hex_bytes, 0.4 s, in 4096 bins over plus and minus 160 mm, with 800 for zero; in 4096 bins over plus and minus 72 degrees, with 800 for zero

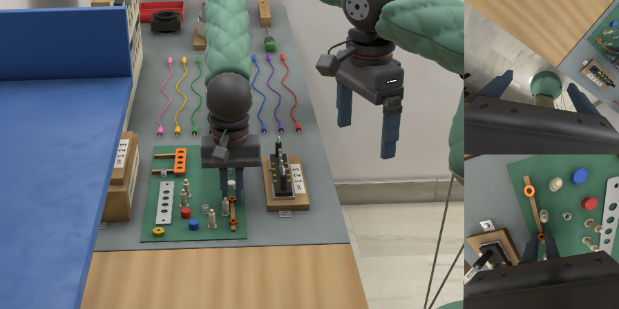R -19 770 1288, 0 100 0, -100 0 -2, 15. L 189 525 1051, 0 100 0, -41 0 91, 110. Camera 790, -1 47 88, 100 2 0

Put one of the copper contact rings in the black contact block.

688699681800800800EAB805803802800800800000
